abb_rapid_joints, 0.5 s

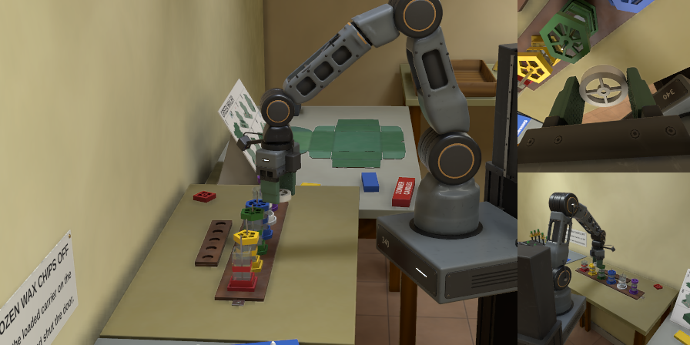R joints 14 9 121 0 50 36, 416 -87 139, 0 1 -100, -76 -64 0, 54. Torso joints 496. Base. Camera 955 1569 758, -27 -91 -31, -95 30 -3
MoveAbsJ [13.9,8.7,120.8,0.4,50.4,35.8], vmax, fine, tool0;
g_MoveTo 53.6;
Set_torso [496.1];
Set_base [0.0,0.0,0.0];

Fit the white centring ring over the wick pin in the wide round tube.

MoveAbsJ [30.6,12.3,111.9,-0.2,55.7,29.9], vmax, fine, tool0;
g_MoveTo 43.9;
